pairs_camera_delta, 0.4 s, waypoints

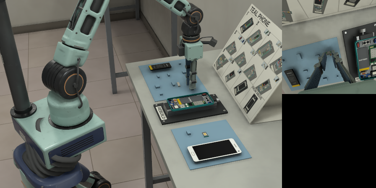R 194 -46 1587, 6 83 55, 24 52 -82, 22. Base. Camera 862, -5 -84 -54

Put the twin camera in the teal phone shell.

position x=+0 y=+0 z=+0 rotation rx=+0.0 ry=-0.2 rz=+0.3 grip=-4 | base forward=+0 left=+0 turn_left=+0.0
